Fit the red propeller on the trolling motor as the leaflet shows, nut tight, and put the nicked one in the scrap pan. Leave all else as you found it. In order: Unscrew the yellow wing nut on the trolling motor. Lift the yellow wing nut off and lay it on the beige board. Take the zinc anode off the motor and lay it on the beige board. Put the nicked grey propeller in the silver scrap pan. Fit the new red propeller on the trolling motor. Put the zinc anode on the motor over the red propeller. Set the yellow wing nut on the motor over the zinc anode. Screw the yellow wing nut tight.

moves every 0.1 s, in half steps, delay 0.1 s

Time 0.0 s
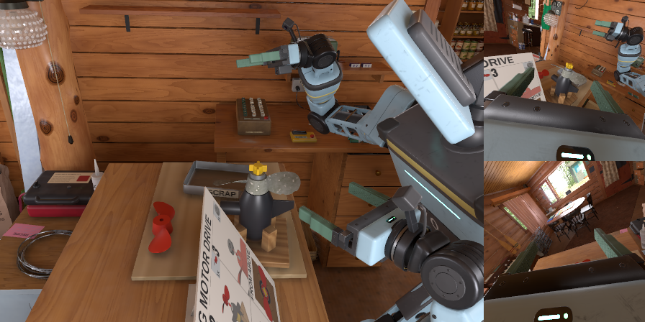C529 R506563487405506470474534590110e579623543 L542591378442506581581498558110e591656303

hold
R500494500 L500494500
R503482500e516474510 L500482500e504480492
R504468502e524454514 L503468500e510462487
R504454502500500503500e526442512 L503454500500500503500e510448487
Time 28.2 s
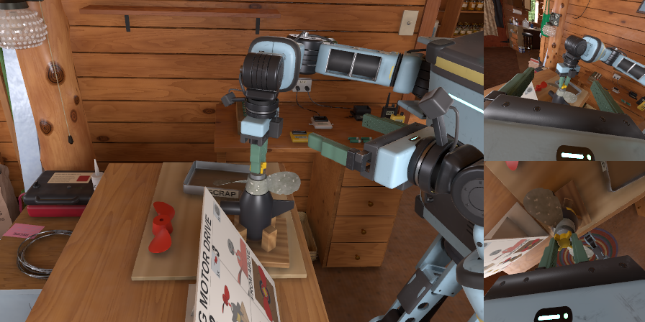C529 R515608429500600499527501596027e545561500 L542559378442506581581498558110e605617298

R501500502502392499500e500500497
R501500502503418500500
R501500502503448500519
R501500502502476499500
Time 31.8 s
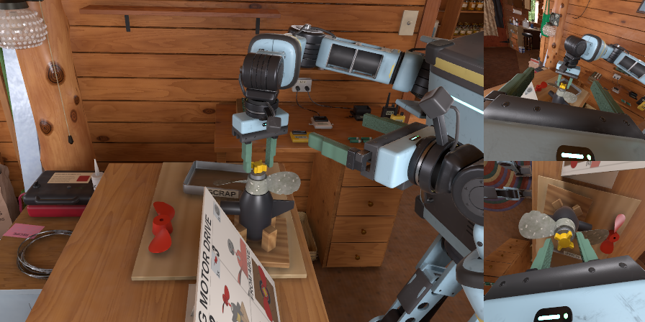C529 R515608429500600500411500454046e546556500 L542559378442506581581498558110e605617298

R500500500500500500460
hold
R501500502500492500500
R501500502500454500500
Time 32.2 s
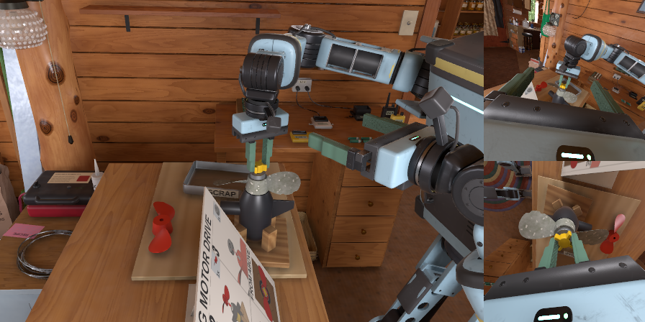C529 R515608429500600500411500454027e546556500 L542559378442506581581498558110e605617298

R501500502500412500500e500500500
R501500502500390500500
R501500502500388500500
R501500502500388500500
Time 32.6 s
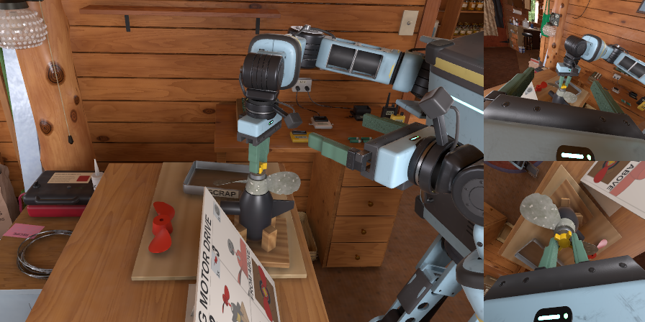C529 R515608429500600500456500410027e546556500 L542559378442506581581498558110e605617298

R501500502500388500500e500502500
R501500502502388499500
R501500502502388499500
R501500502499388498500e500504500
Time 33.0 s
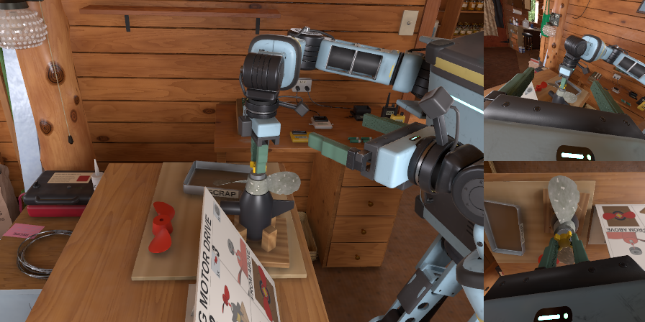C529 R515608429500600500537500407027e546558500 L542559378442506581581498558110e605617298

R501500502502388499500
R501500502502388499500
R501500502500388497500
R501500502502386499500e499500498
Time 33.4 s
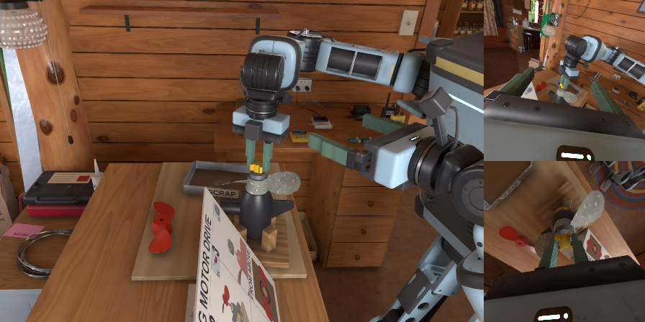C529 R515607429500600500593500464027e545559500 L542559378442506581581498558110e605617298

R501500502502386499500
R501500502502388499500
R501500502502388499500
R501500502502388499500e500500497
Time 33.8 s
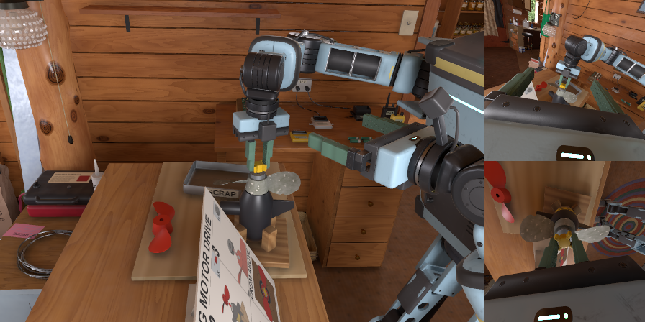C529 R515607429499600499589501545027e545560500 L542559378442506581581498558110e605617298

R501500502502388499500
R501500502502388499500
R501500502502388499500e497500497
R501500502502388499500
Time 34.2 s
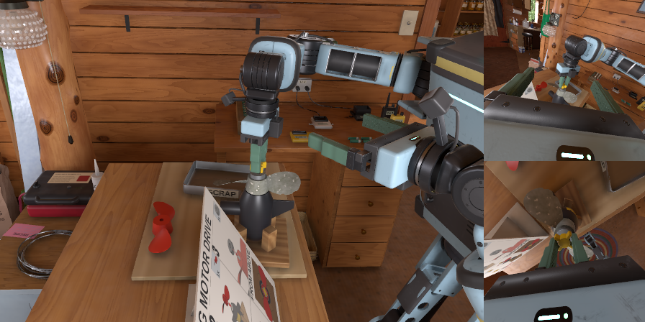C529 R515607429500600499527501596027e545561500 L542559378442506581581498558110e605617298

R501500502502392499500
R501500502502418499500
R501500502502448499500
R501500502502476499500
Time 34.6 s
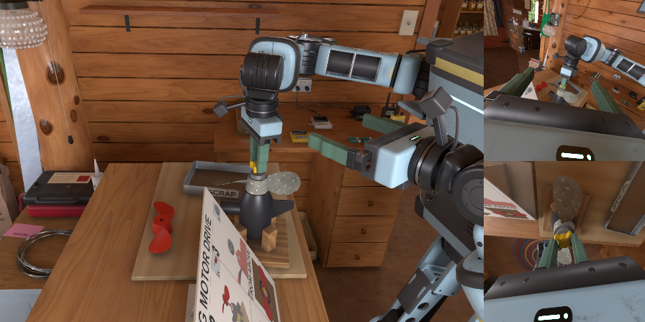C529 R515607429500600499460501592027e545562500 L542559378442506581581498558110e605617298

hold
hold
R501500502503500500519
hold
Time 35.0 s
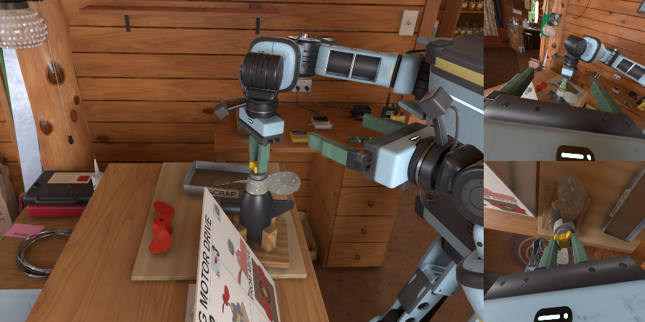C529 R515607429500600499454501589027e545562500 L542559378442506581581498558110e605617298

R500500500500500500500
hold
R500500500500508500500
R500500500500546500500e502490499
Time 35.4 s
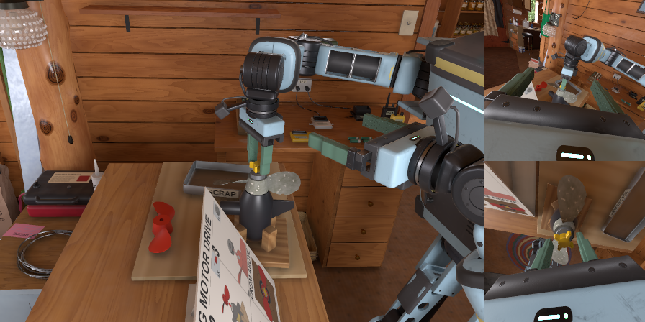C529 R516607429500600500455500589046e545562500 L542559378442506581581498558110e605617298

R500500500500588500500
R500498500500608500500
R500502500500612500500
R499500498501612502500e499492498
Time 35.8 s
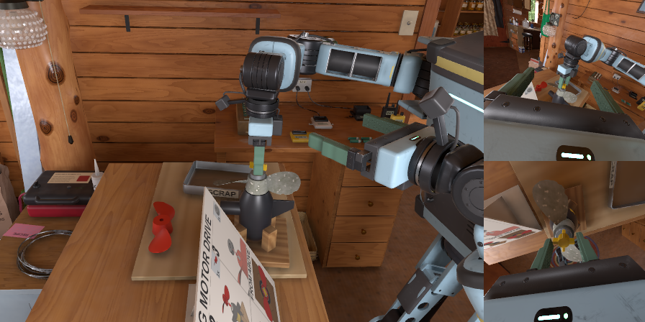C529 R516607429500600500517500599046e545561500 L542559378442506581581498558110e605616299

R500500500500612500500
R500500500500612500500
R500498500500612500500e500494500
R500500500500612500500
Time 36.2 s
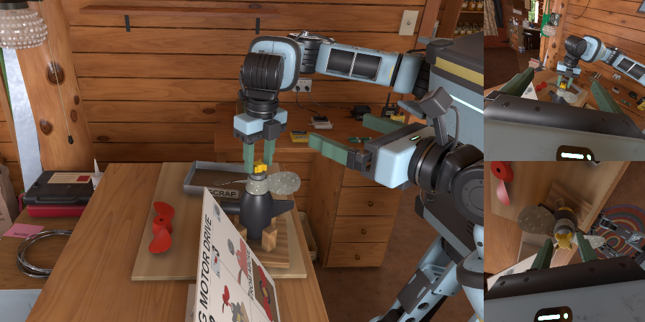C529 R516607429500600500584500554046e545560500 L542559378442506581581498558110e605617298

R500500500500612500500
R500500500500612500500e502492499
R500500500500612500500
R500498500500612500500
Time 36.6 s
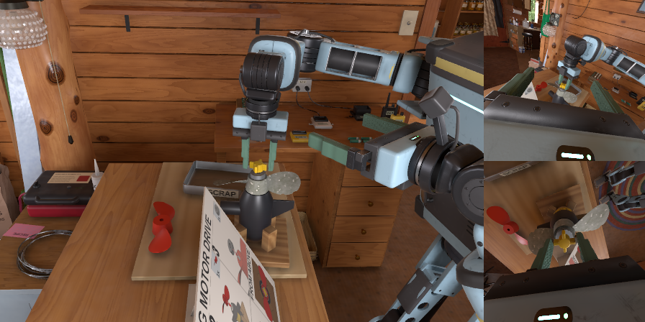C529 R515607429500600500597500474046e545559500 L542559378442506581581498558110e605617298

R500502500502612499500
R500500500500612500500e500492500
R500500500500612500500
R500500500500612500500
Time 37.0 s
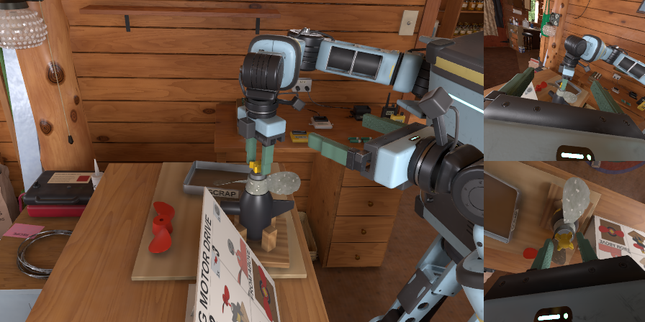C529 R516607429500600500546500411046e545558500 L542559378442506581581498558110e605617298

R500500500501612502500e502492499
R500500500501612502500
R500498500500612500500
R500502500500612500500e500494500
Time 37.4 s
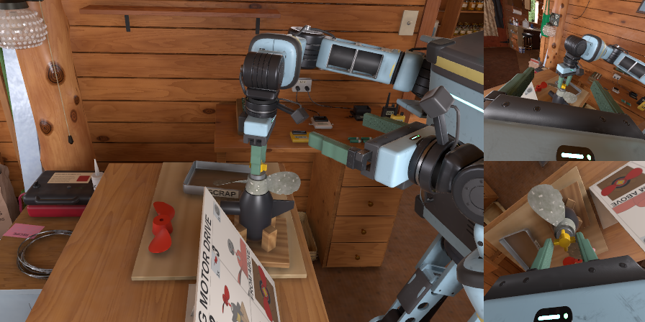C529 R516607429500600500465500406046e546557500 L542559378442506581581498558110e605616298

R500500500500606500500
R500500500500580500500
R500498500500550500500
R500500500500524500500
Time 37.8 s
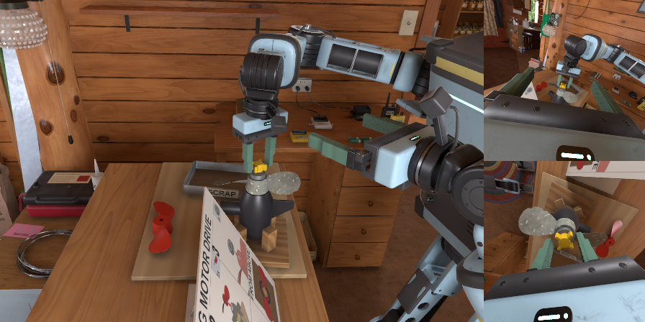C529 R516607429500600500414500448046e546556500 L542559378442506581581498558110e605617298

R500500500498508501500
hold
R500500500500500500460
R500500500500500500460
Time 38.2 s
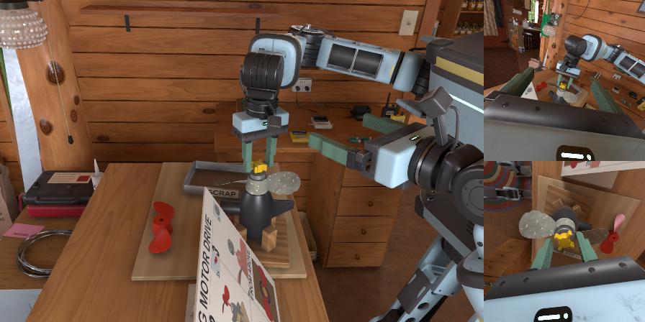C529 R516607429500600500411500454046e546556500 L542559378442506581581498558110e605617298

R500500500500500500460
hold
R501500502500492500500
R501500502500454500500e499496498
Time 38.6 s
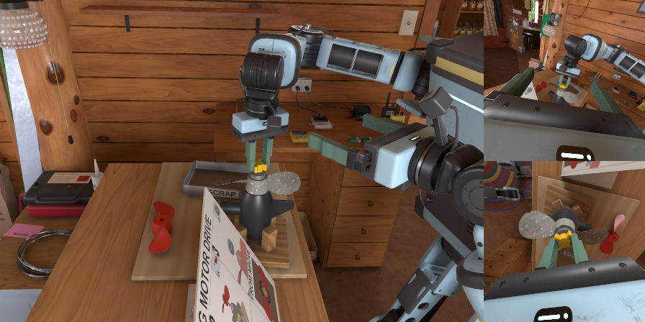C529 R515607429500600500411500454027e546556500 L542559378442506581581498558110e605617298

R501500502502414499500
R501500502500394500500
R501500502500390500500
R501500502502390499500e500502497
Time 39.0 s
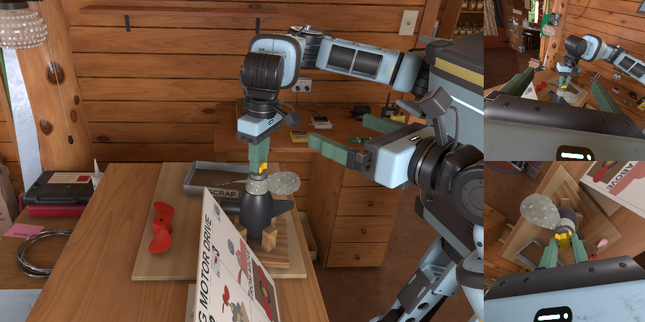C529 R515607429500600500455500411027e546557500 L542559378442506581581498558110e605617298

R501500502502388499500
R501500502500388500500
R501500502500390500500e499504498
R501500502502390499500
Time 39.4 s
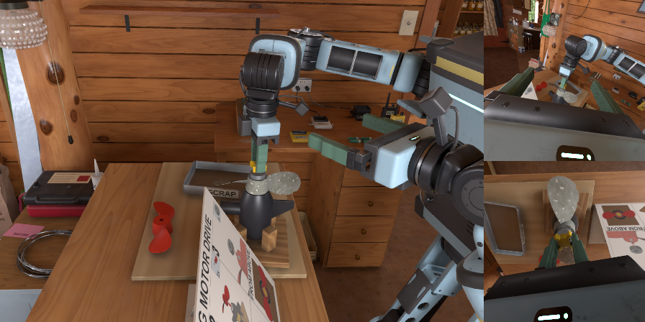C529 R515607429500600500535500406027e546558500 L542559378442506581581498558110e605617298

R501500502502390499500
R501500502502390499500e499502498
R501500502502390499500
R501500502502390499500
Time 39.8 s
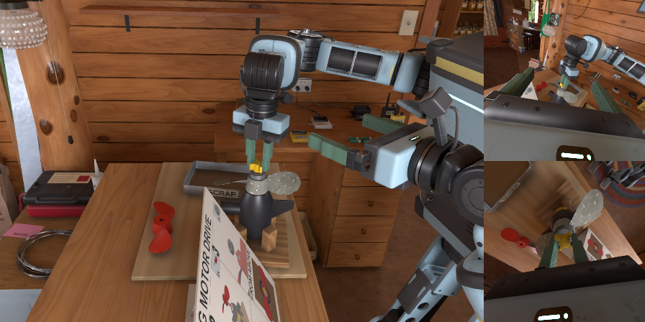C529 R515607429500600500592500461027e545559500 L542559378442506581581498558110e605617298

R501500502502388499500
R501500502502388499500e499500498
R501500502502390499500
R501500502502390499500
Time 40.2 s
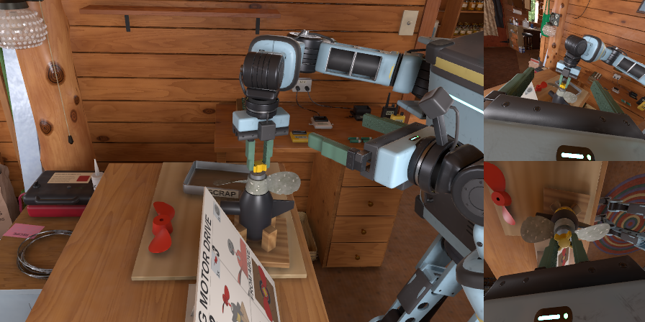C529 R515607429500600500591501541027e545560500 L542559378442506581581498558110e605617298

R501500502502394499500e500502497
R501500502502420499500
R500500500500450500500
R500498500500476500500
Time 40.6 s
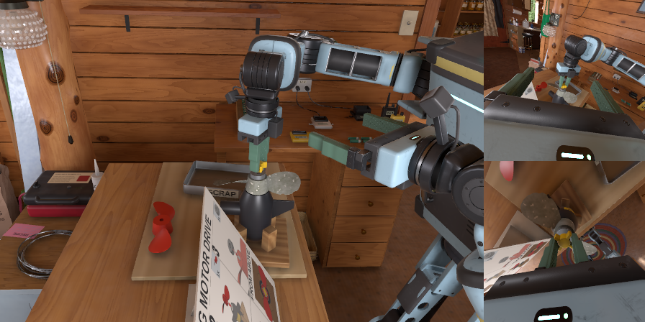C529 R516607429500600500547500588027e545560500 L542559378442506581581498558110e605616298

R500492500500492500500
hold
hold
R500500500
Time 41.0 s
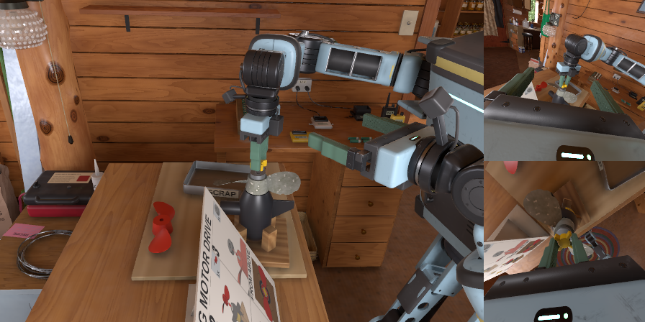C529 R516606429500600500540500591027e545560500 L542559378442506581581498558110e605616298

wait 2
R500494500
R498488504
R490482516500510500500
R478484533500520500500
R461502556500528500500
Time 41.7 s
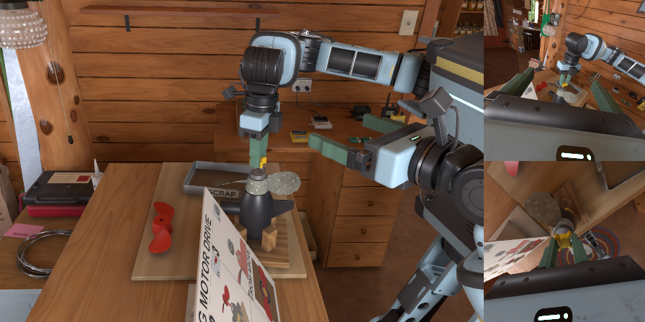C529 R515604430500600500543500590027e546559500 L542559378442506581581498558110e605616298

R448524572500532500500e515508537
R441544580500532500500e514516535
R442556574500532500500e511522529
R446572566500530500500
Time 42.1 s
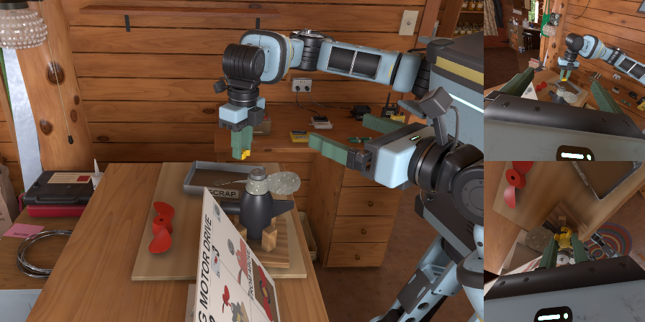C529 R504608444500600500562500579027e548561507 L542559378442506581581498558110e605616298

R448580559501528502500
R454588548501526502500
R459596539501524502500
R466602528501522502500
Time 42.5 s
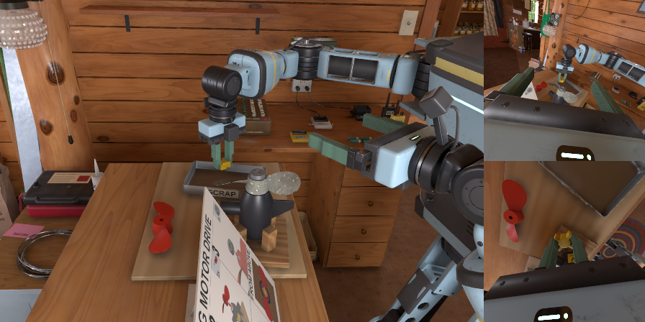C529 R493625457501600500577500564027e549568510 L542559378442506581581498558110e605617298

R473606520500520500500e496542483
R481604511500516500500e495540478
R488596505500512503500e498542478
R494576499500508503500e500536482
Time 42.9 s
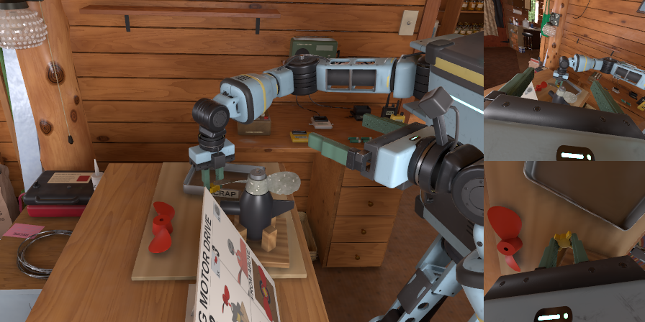C529 R487647462501600500586499551027e548578506 L542559378442506581581498558110e605617298

R497554500e500526487
R502538499
R502524499
R500510500
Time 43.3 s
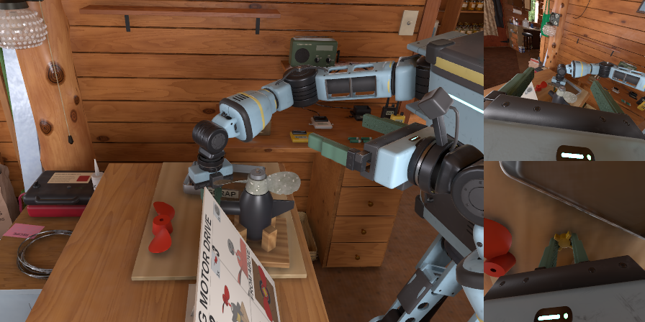C529 R486660462500600500588500548027e548584503 L542559378442506581581498558110e605617298

hold
hold
hold
hold
R500500500
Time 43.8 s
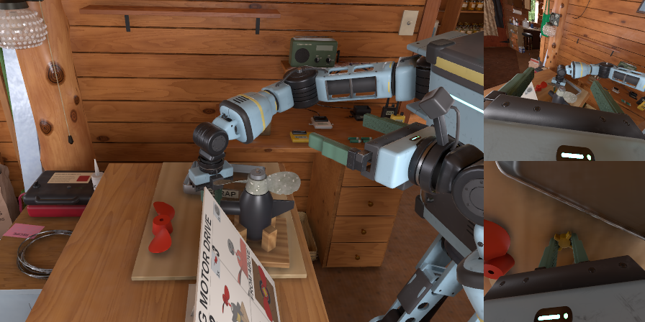C529 R486661462500600500588501548027e548585503 L542559378442506581581498558110e605617298

hold
hold
hold
R500500500500500500521
hold
